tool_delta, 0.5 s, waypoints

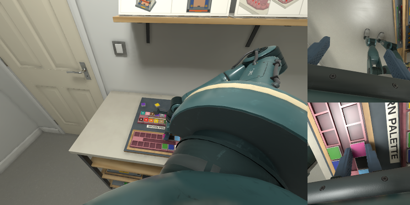R 67 545 354, -17 98 -7, 14 10 99, 27. L -466 233 -161, 0 100 0, 62 0 79, 110. Base. Head -52 41. Camera 590, 0 66 75, 100 0 0

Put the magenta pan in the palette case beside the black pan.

R498500506489510497473 B500500500
